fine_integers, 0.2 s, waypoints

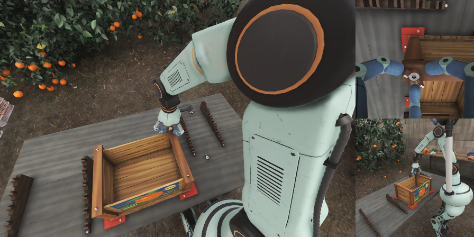R 393 104 181, 0 0 -100, -87 49 0, 37, tips 0 -26 132, 23 13 132, -23 14 132. Base. Head -18 52. Camera 44 186 721, 59 -20 -79, -32 -95 0
39340,10433,18135,-15889,27071,25,3690,0,-2645,13233,2283,1275,13238,-2308,1351,13229,0,0,0,-3221,9052

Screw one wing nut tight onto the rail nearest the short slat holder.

39434,10401,18135,-17055,26353,26,3196,0,-2145,13233,1884,1075,13237,-1908,1151,13229,-4,-12,-3,-3208,9050
